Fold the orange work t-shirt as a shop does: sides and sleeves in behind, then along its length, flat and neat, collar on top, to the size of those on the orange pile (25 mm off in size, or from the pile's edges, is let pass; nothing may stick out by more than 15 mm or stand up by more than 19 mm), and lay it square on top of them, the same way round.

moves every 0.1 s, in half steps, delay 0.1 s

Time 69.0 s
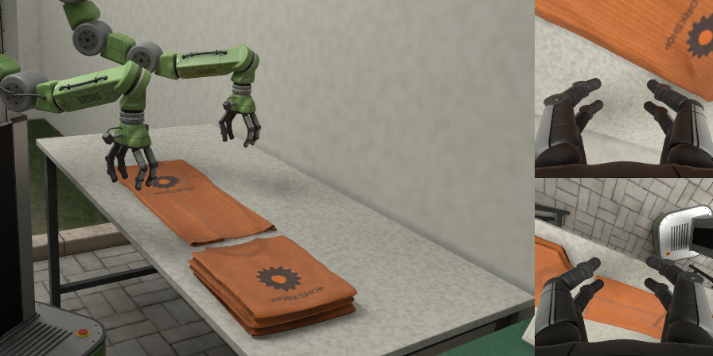C519 R426643635500600499418501557063t519460646i518539646m482540647r482460646e353596655 L489644741500600500418500557064t519540647i518460647m482460647r482540647e412586749

R502526591502514500500 L475530498500514500500
R502528591502512500500 L475530498500512500500
R502530591502512500500 L475532498500512500500
R502530591500514500500 L477532498500514500500
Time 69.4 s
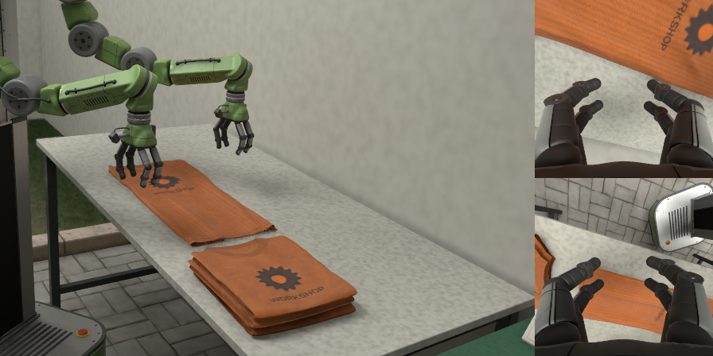C519 R427649655500600500424500565063t519460646i518539646m482540647r482460646e351600661 L485651740500600500424500565064t519540647i518460647m482460647r482540647e408591749

R502534591500514500500 L477534498500514500500
R502536593502512498500 L475536498500512500500
R502538591502512498500 L475536498500512500500
R502538591502514500500 L475536498500514500500
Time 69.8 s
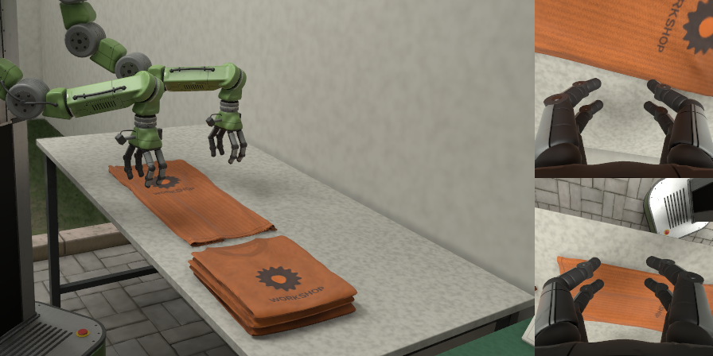C519 R428656674500600499430501572063t519460646i518539646m482540647r482460646e351604667 L480659740500600500430500572064t519540647i518460647m482460647r482540647e403596749

R502540591502514500500 L475536498500514500500
R504544591502514500500 L475540498500514500500
R504546591502514500500 L477540498500512500500
R501544589502512498500 L477538498500512500500
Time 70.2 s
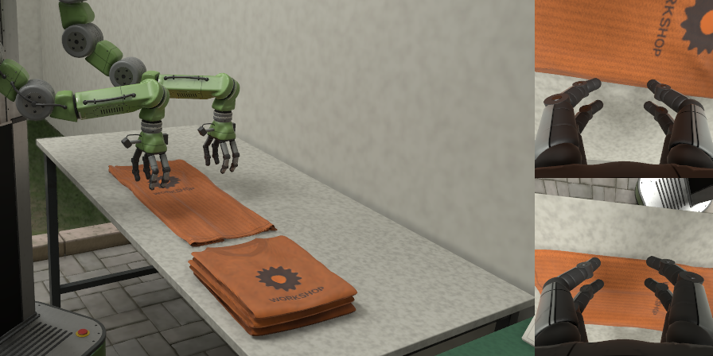C519 R429666694499600499438500578063t519460646i518540646m482540647r482460646e355605673 L476667740500600500438500578064t519540647i518460647m482460647r482540647e399599750

R502540581502512498500 L477536498500512500500
R500536569502510500500 L482530499500510498500
R499530553502508500500 L484524499500508498500
R499522541502506498500 L486518498500506500500
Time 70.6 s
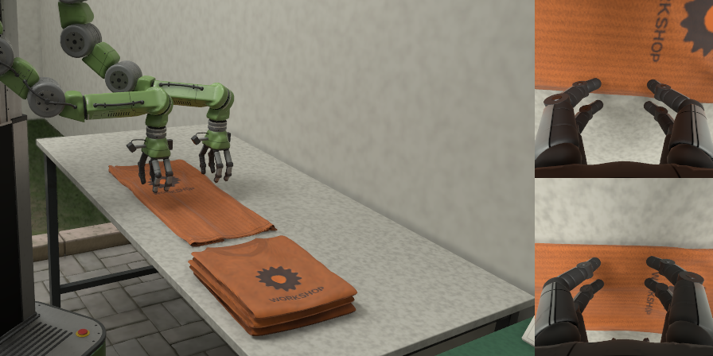C519 R429673708499600499443500582063t519460646i518540646m482540647r482460646e358604678 L472674740500600500443500582064t519540647i518460647m482460647r482540647e397602750

R501514526502504498500 L491510497
R499508516 L494506499500502500500
L496502499
hold
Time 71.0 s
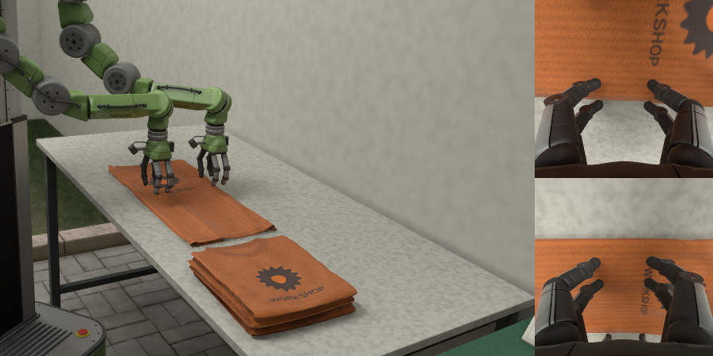C519 R430676713500600500445500584063t519460646i518540646m482540647r482460646e360604681 L471676740500600500446500584064t519540647i518460647m482460647r482540647e395603750

hold
R498500498
hold
R498504498 L498502498
R498508498 L498508498
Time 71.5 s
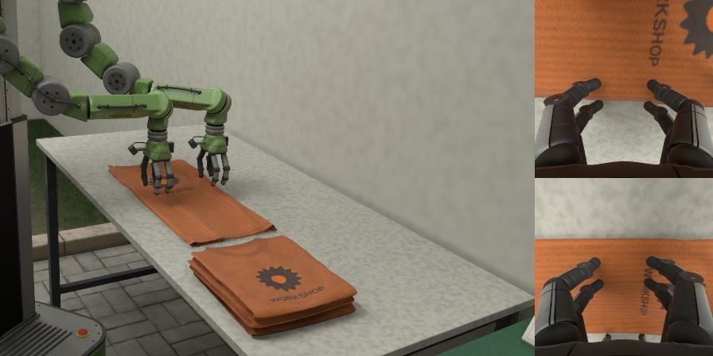C519 R430677713500600500445500584063t519460646i518540646m482540647r482460646e360604681 L471676740500600500446500584064t519540647i518460647m482460647r482540647e395603750

R498516498 L498516498
R498520500 L498520500
R498524500 L496524501
R498524498 L496524499
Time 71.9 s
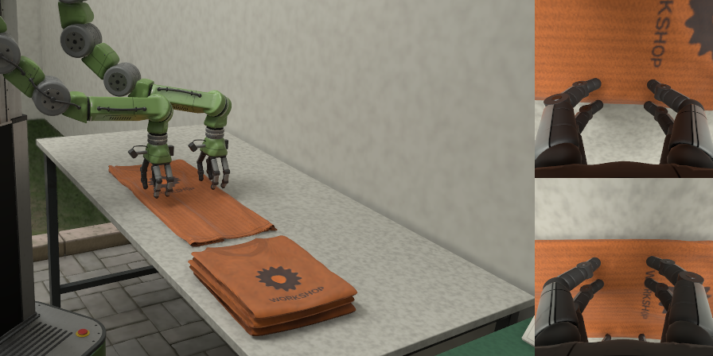C519 R430680713500600500445500584063t519460646i518540646m482540647r482460646e361604682 L471680740500600500446500584064t519540647i518460647m482460647r482540647e396604750

R498522498 L498522498
R498518498 L498520498
R498514498 L496514499
R496512499 L496510499
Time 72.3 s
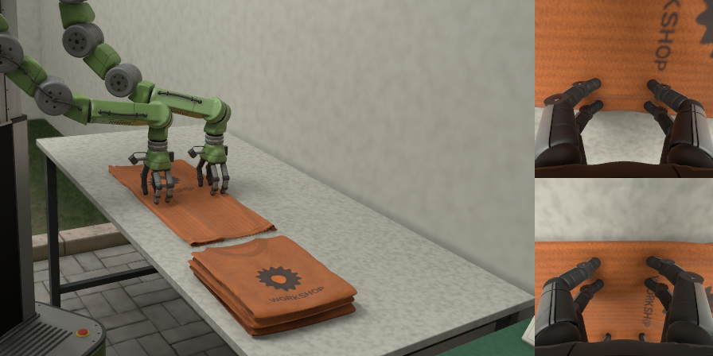C519 R430685713500600500445500584063t519460646i518540646m482540647r482460646e361604682 L471685739500600500446500584064t519540647i518460647m482460647r482540647e397604750

R498508500 L498508498
R498506498
L498504500
R498506498
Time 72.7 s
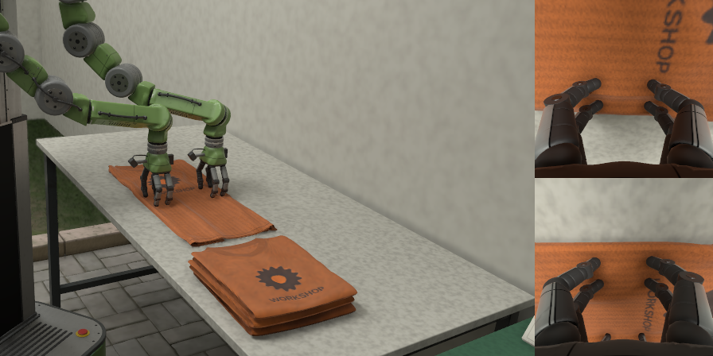C519 R430686713500600500445500584064t519460646i518539646m482540647r482460646e362604682 L471686739500600500446500584064t519540647i518460647m482460647r482540646e397604750

Ri500501500
L496504499
hold
Ri500501501m500501500
Lr500499500
Rt500503501i500498501m500498500r500503501 Lt500497500i500503500m500503500r500497500
Rt500505500i500495500m500495500r500505500 Lt500495500i500505500m500505500r500495500
hold
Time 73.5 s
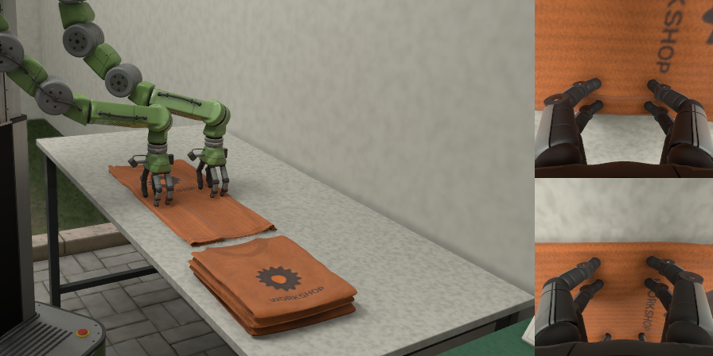C519 R430686713500600500445500584062t519461647i518539647m482539646r482460647e362604682 L471686739500600500446500584063t519539647i518461647m482461647r482540646e397604750

Rt500505500i500495500m500495500r500505500 Lt500495500i500505500m500505500r500495500
Rt500505500i500495500m500495500r500505500 L496504501t500495500i500505500m500505500r500495500
Rt500505500i500495500m500495500r500505500 Lt500495500i500505500m500505500r500495500
Rt500505500i500495500m500495500r500505500 Lt500495500i500505500m500505500r500495500
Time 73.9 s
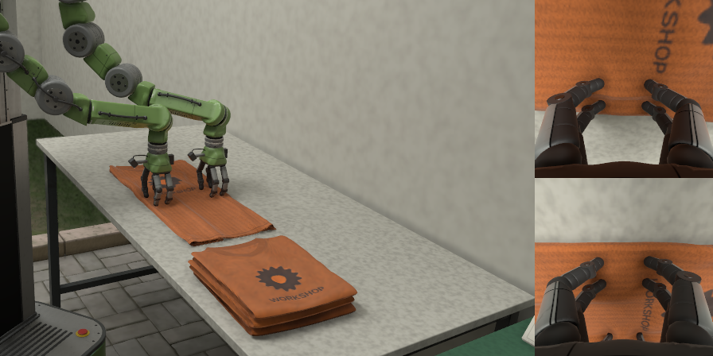C519 R430686713500600500445500584053t519466647i518535646m482535646r482465646e362604682 L471686739500600500446500584053t519534647i518466647m482465647r482535646e397604750

Rt500505500i500495500m500495500r500505500 Lt500494500i500505500m500505500r500495500
Rt500505500i500495500m500495500r500505500 Lt500494500i500505500m500505500r500495500
Rt500505500i500495500m500495500r500505500 Lt500494499i500505500m500505500r500495500
Rt500505500i500495500m500495500r500505500 Lt500494499i500505500m500505500r500496500
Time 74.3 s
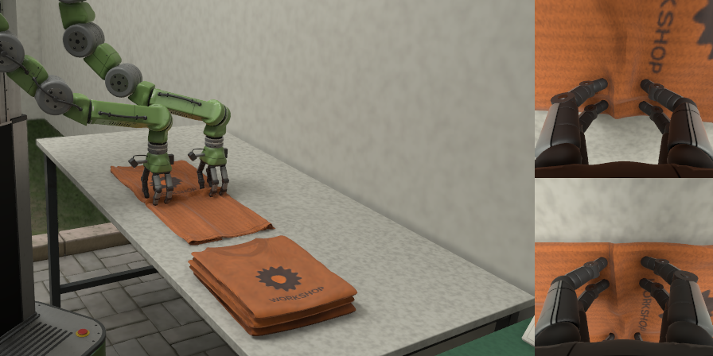C519 R430686713500600500445500584043t519471647i518531646m482530646r482470646e362604682 L471686739500600500446500584043t519529647i518470647m482469647r482531646e397604750

Rt500505500i500495500m500495500r500505500 Lt500494500i500505500m500505500r500496500
Rt500505500i500495500m500495500r500505500 Li500505500m500505500r500496500
Rt500506500i500495500m500495500r500504500 Lt500496500i500505500m500505500r500496500
Rt500506500m500496500r500504500 Lt500495500i500505500m500505500r500496500
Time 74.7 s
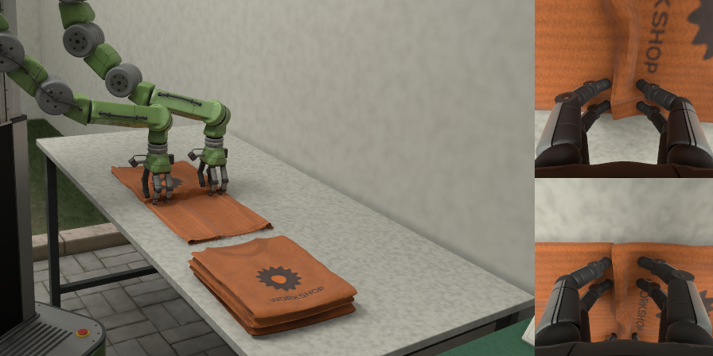C519 R430686713500600500445500584034t519476647i518526646m482526646r482475646e362604682 L471686739500600500446500584032t519523647i518475647m482474647r482527646e397604750

Rt500506500i500496500m500496500r500504500 Lt500494500i500505500m500505500r500496500
Rt500506499i500495500m500495500r500504500 Li500505500m500505500r500496500
Rt500506499r500504500 Lt500494500i500505500m500505500r500496501
Rt500506499i500495500m500495500r500504500 Lt500494499i500505500m500505500r500496500
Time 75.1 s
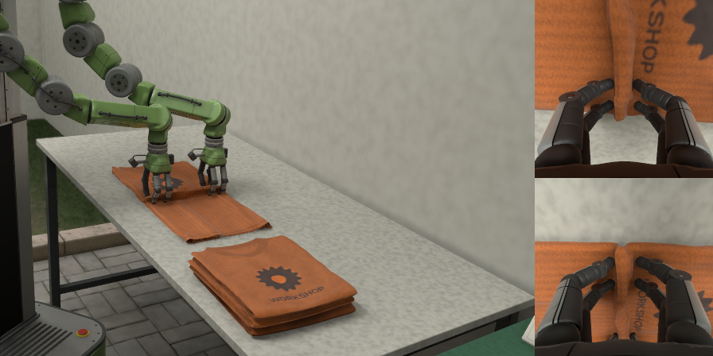C519 R430686713500600500445500584025t519482647i518523647m482522647r482479646e362604682 L471686739500600500446500584023t519518647i518480647m482479647r482523646e397604750

Rt500505500i500495500m500495500r500504500 Lt500494499i500505500m500505500r500495500
Rt500504500i500495500m500495500r500504500 Lt500494500i500505500m500505500r500495500
R495506497t500504501i500494500m500495500r500504501 Lt500495500i500505500m500505500r500495500
Rt500505500m500494500r500504501 Lt500495500i500506500m500505500r500495500
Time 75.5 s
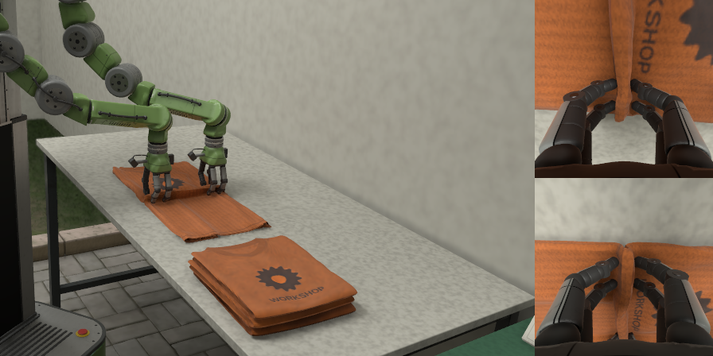C519 R430686713500600500445500584019t519486647i518521647m482519647r482482646e362604682 L471686739500600500446500584014t519514647i518484647m482483647r482520647e397604750

Rt500505500i500494500m500494500r500504501 Lt500493499m500505500r500494500
Rt500506500i500493500m500494500r500506500 Lt500498499i500507499m500506500r500494500
Rt500506499i500493499m500493499r500506499 Li500503499m500506500r500494500
Rt500506499i500492499m500492499r500506499 Lm500507499r500493499
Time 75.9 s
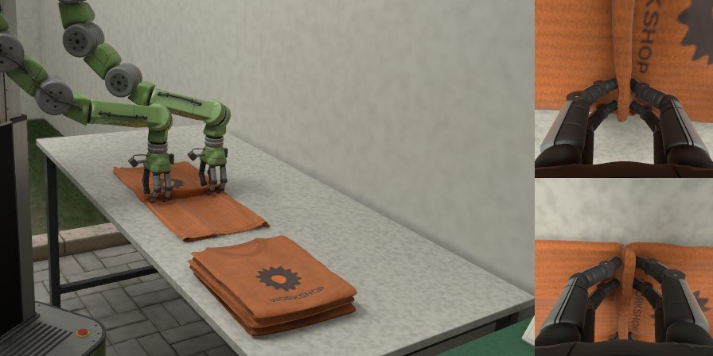C519 R430686713500600500445500584011t519491647i518518648m482515648r482487647e362604682 L471686739500600500446500584010t519512648i518486648m482486647r482515647e397604750

Rt500501499i500497499m500492499r500506500 Li500502499m500507499r500492499
Rt500501499m500497499 Lt500497499i500504499m500504498r500496498
Rr500506499 Lt500488495i500517493m500517492r500483492
Rt500507497i500489496m500489495r500509496 Lt500479489i500530484m500530483r500470483
Rt500516492i500475489m500475488r500522488 Lt500474485i500537477m500537476r500463477
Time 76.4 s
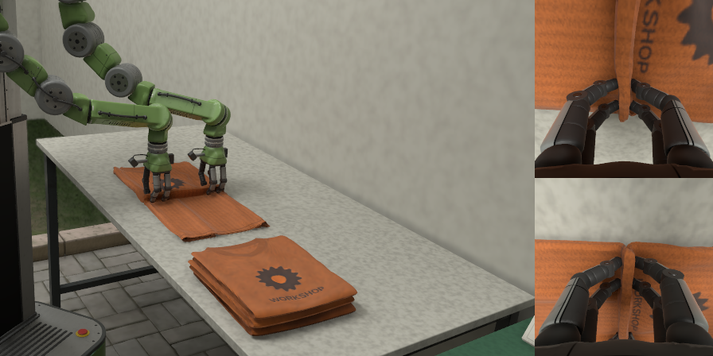C519 R430686713500600500445500584010t519492647i518518648m482514648r482490648e362604682 L471686739500600500446501584006t519510647i518488646m482489646r482513647e397604750

Rt500524487i500464480m500463479r500533479
Rt500525485i500462478m500461476r500535477 Lm500535478
hold
Ri500464479m500463477
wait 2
R495502497t500521487i500467481m500466480r500531480 L496500499t500479488i500531481m500531481r500468481
R496496499t500508494i500481491m500482490r500516491 L496494499t500491495i500516491m500516491r500482491
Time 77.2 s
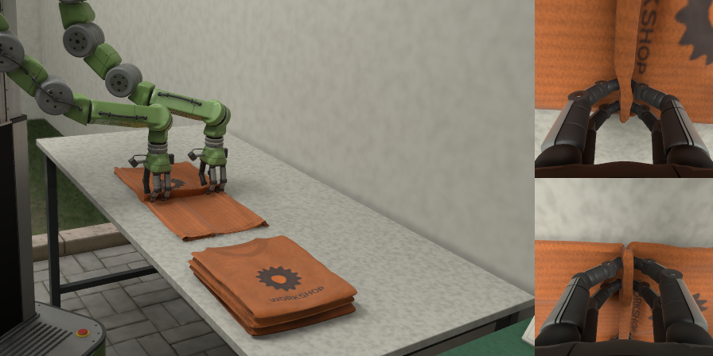C519 R430686713500600500445500584004t518494646i518514646m482511646r482492646e362604682 L471686739500600500446500584004t518509646i518489646m482491646r482512646e397604750

R496496499500502500500t500492500i500499499m500501499r500496499 L496494499502502500500t500506500i500498499m500497499r500501499
R496498501500504500500t500487501i500506501m500509500r500489501 Lt500511501i500491501m500490501r500508501
R496498501500504500500t500487501i500508501m500510500r500488500 L498496498500504500500t500511501i500489501m500489501r500509501
R494498501500504500500t500490501i500509502m500510501r500489501 Lt500508501i500489502m500490501r500509501
